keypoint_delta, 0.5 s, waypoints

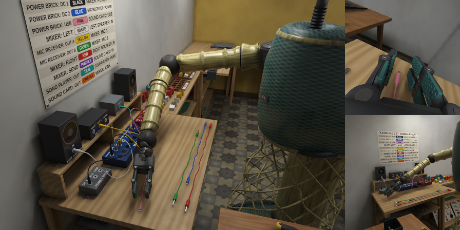R -106 694 709, -2 38 -93, -100 0 2, 34. Base. Camera 762, 1 46 89, 100 -2 0

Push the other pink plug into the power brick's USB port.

R500511500481500501515500501 B500500500
